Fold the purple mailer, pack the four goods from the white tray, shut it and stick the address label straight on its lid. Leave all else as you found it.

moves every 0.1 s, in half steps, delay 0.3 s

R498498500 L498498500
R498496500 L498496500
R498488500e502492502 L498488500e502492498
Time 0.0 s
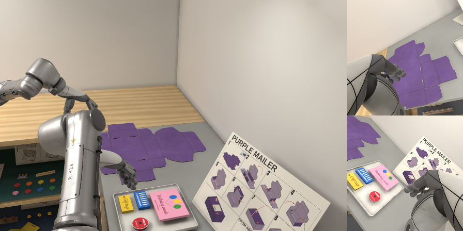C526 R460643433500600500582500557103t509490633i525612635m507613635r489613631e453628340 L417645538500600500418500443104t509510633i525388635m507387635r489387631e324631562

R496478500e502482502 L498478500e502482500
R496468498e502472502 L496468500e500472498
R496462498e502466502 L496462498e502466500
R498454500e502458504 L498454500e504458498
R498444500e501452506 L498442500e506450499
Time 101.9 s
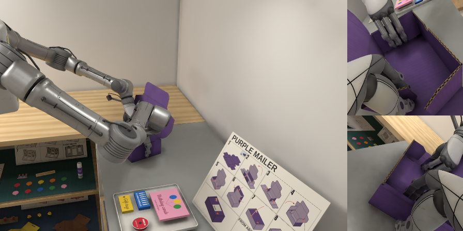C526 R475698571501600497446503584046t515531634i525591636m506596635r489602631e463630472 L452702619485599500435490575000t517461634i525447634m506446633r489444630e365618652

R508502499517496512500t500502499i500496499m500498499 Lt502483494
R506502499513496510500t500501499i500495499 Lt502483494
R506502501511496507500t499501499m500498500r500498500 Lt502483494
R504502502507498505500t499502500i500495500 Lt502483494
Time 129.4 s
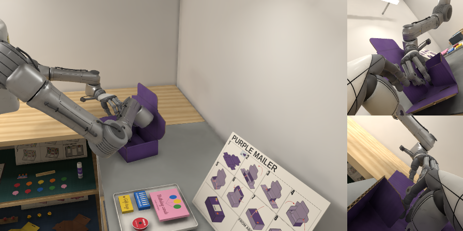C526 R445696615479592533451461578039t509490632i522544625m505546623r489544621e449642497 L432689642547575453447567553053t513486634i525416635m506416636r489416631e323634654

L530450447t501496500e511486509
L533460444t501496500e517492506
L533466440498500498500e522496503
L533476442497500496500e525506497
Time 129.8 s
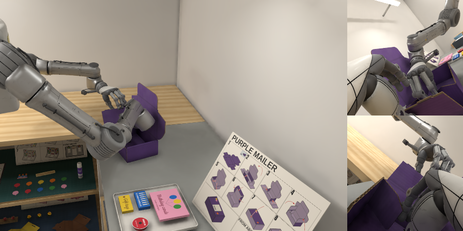C526 R446695614476589539453454575036t509490633i521538622m505547624r489545618e448643496 L437675634547575453447566553052t513484634i525416635m506416636r489416631e321628658

L531486445497500496500t501497500e525514491
L521494460497500496500e519514490
hold
hold
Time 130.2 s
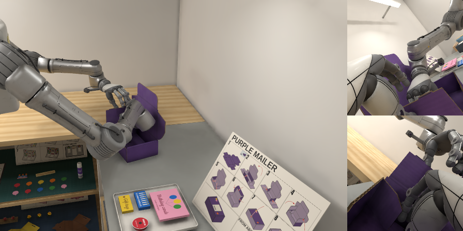C526 R446695614475589539453454575036t509490633i521538622m505547624r489545618e448643496 L444668622548574452448568552050t513482634i525416635m506416636r489416631e325627659

L500500498
Ri502507503r500500501 Lm500501500r500501500
R496512498504500502500t500499500i501503501 L495502511505500505500t500499500i499504501m500505500r500504500
R496514498502500502500t500499500i500499500m501500500r499500500 L486504533512498514500i499507500r500505500
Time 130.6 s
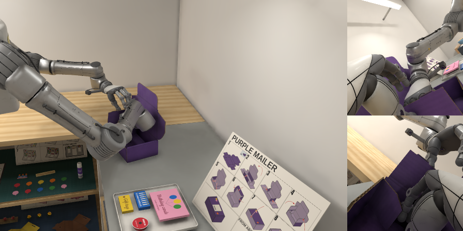C526 R446695614475589539453454575035t509490633i521538622m505546623r489545618e448643496 L446667617549572451449569551050t513482634i525416635m506416636r489416631e327628658

Ri499497498m501501500r499501500 L473516553516498518500m500506500r500505500
R496514498502498502500m500501500r499501500 L466530566516500518500t500501500i500506500m500506500r500505500
R498514498502498502500t500497499i500500499m500502500r500502500 L461542570516500516500t500498500i500501500m500501500r500506500e490472515
R498514500500500502500i502507503m498505502r501505502 L462548568516500516500t500493499i500502499m500500499e493478511
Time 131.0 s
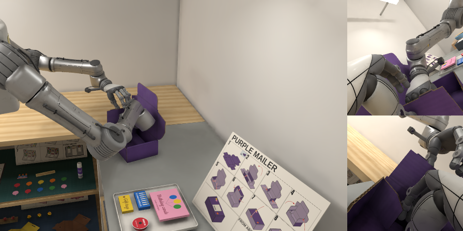C526 R446695614476589538453455576036t509491633i521540624m506546623r488545619e448643496 L444668622545577456445563554044t513482634i525421635m506421636r489420632e326625660

Rt499496499i503516507m498511505r501512505 L458520567514502516500t501487499i500505499m500502499r500502500e488466517
R498514498502498500500i504531511m498524509r501527509 L454480567514504514500t501488498e481448526
R498514498500498500500t500497499i503536509m499526508r503542508 L446456562511510509500t500490498i500505499m500504499e473448523
Ri501534505m501529506r502537506 L442462549505514505500t499503501i500498501m500500501e472466513
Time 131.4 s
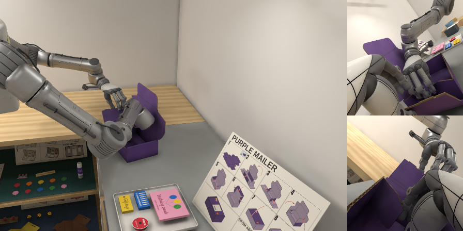C526 R446695614477590537452457576038t509491633i521541623m505549624r488548619e449642497 L437676635537585464439552560040t514480634i524424635m506424635r489426631e323619663

R500514498502498502500i500529502m501525504r500525503 L451492540498512500500t499503501i500498500e484494502
R500514498502498500500i499525501m501526502r499515501 L468524534495506495500t500496500i500502500m500501500
R500514498500498500500i499519501m502518501r499514500 L485532522493502495500t500501501i500499501m501500500
R500514498m502517499 L495518507
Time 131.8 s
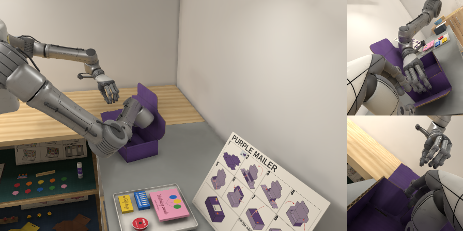C526 R446696615478592534451460578073t509490633i526581635m504579634r490588630e449642497 L426671648529590468440543567024t516469633i524429634m506427634r489426631e318609667

R500514498502498500500i500507499r500508500
Rt500499499m500507499r500505500 Li500499500
R500512498502498502500t500501500 Lm499500500
R500512498502498502500t500502500r500502500
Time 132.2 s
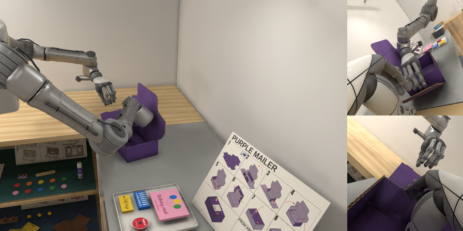C526 R446696615480593531451463579102t509490633i525609636m506608636r489609631e450641498 L421675653531588464443548567029t515472634i525427636m507427635r489426631e317613666

R500498498t501505501
R500478498504498500500t501504501
R500448496500498498500t500501501e521478492
R501426490493498495500t499497500e535462492
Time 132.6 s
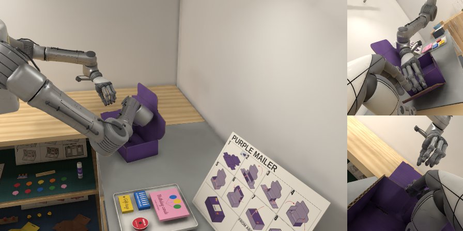C526 R446697615481594529450465579103t509491632i525612635m506613635r489613631e450640499 L421675653531588464443547567030t515472635i525426636m506426635r489426631e317613666

R499440488493500495500t499496500e529468495
R499472494
R498494498
hold
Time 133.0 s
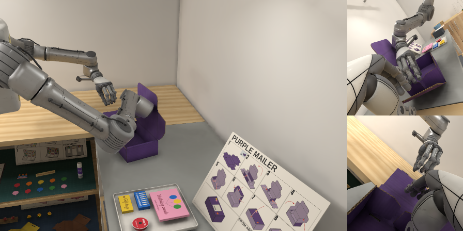C526 R447686614483595526449469580103t509492633i525612635m506613635r489613631e455637497 L421675653531588464443547567030t515472635i525426636m506426635r489426631e316613666

hold
hold
R498498496 L498496496
R497496492 L499496494
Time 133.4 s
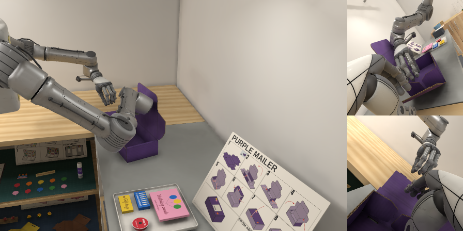C526 R447685614483595526449469580103t509490633i525612635m506613635r489613631e456635496 L421675653531588464443547567030t515472635i525426636m506426635r489426631e316613666

L499496494
hold
hold
hold
R503474492498500500500t501505500i500498500m500496500r500496500 L498508500
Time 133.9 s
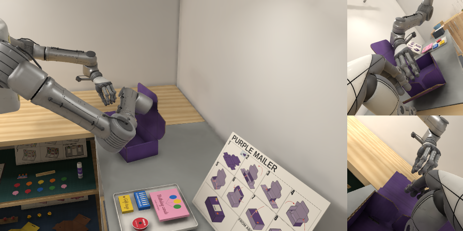C526 R446685613483595526449469580103t509490633i525612635m506613635r489613631e456635495 L421675653531588464443547567030t515472635i525426636m506426635r489426631e316613666

R510454483496502498500t501508500i500494500m500493500r500493500 L496516502
R527470459489506493500t502510500i500492500m500490500r500490500 L496520502
R544504437481512490500t502510500i500492499m500489500r500490500 L496522502498500498500
R553524424475516487500t502510500i500492499m500489500r500489500 L496522502
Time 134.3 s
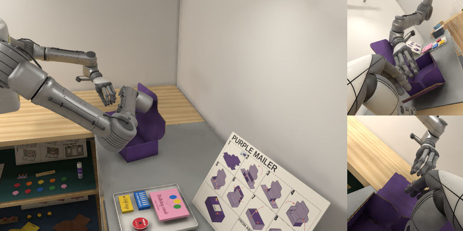C526 R447681613483595525449470581100t509493634i525609636m506611635r489611631e457634495 L421676653531588464443547567030t515472635i525426636m506426635r489426631e316613666

R554528422475516487500t502511501i500491500m500489501r500489500 L498522498
R551532428477514489500t501506500i500490500m500495500r500495500 L500520496
R546538433479512489500t501505500i500494500m500495500r500495500 L501520494500500500500
R534544450485508492500i500495500m500496500r500496500 L503520492
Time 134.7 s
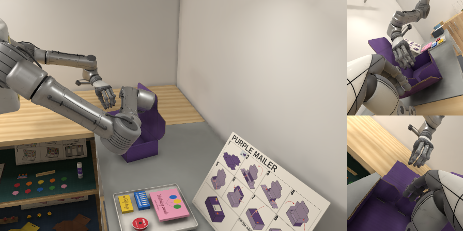C526 R456683600493599513455485588075t511506633i525598635m506597635r489598631e461631487 L420681654532587463443549566030t515472635i525426636m506426635r489426631e317616664

R520552466493504495500t500508500i500496500m500496500r500496500 L503520490498500498500
R511554479t500501500i500499500m500499500r500499500 L503520490
R506552487m500499500r500499500 L506518487e513510493
R503544494i500501500 L516500468e514502500
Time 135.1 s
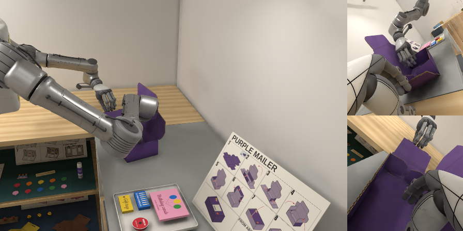C526 R465691587499600500461499592061t512512634i525590635m506590635r489591631e463630479 L421685653532587463443549566030t515472635i525426636m506426635r489426631e319620663

R500534496 L528482449e512496501
R498518498 L536470436e514494504
L539472424m501495502e518496502
Rm501502501 L546476421m501494502e524498503
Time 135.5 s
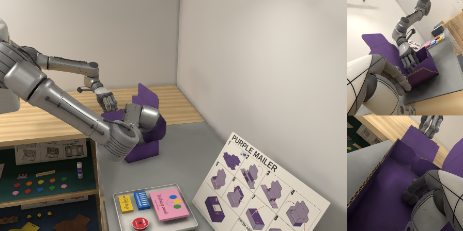C526 R467701586500600500461500592059t512513634i525589635m506588635r489589631e460633479 L424687649532587462444550566029t515472635i525426636m506429635r489426631e320622662

Rt500501501m501503501 L545470427e526494503
Ri501501501 L540474432e528494503
L536480434502500500500
Rm500503501 L533490444505500505500
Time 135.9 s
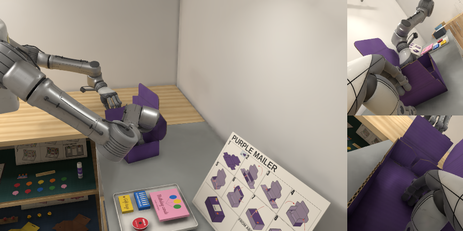C526 R467701586500600501461499592059t512513633i525588635m506587635r489589631e460633480 L432682634532587462444550566030t515472635i525426636m507426636r489426631e323620662

L528500455509500509500
L520506466513500510500
Ri500501500 L513508475515500510500
L510508481515500512500
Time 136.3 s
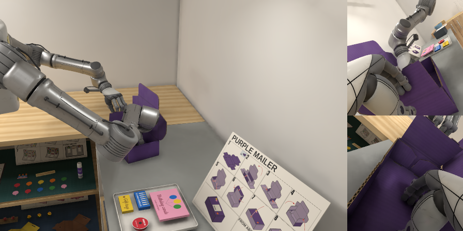C526 R467701586500600500462500592058t512513634i525588636m507588635r489589631e460633480 L439679622530588464442547567030t515472635i525426636m507426636r489426631e329618663

Rm500503501 L508512485515500512500m500501500e537468508
L507512489515500512500i501496501
L505510493515500512500
Rm500504501 L503510492514500514500
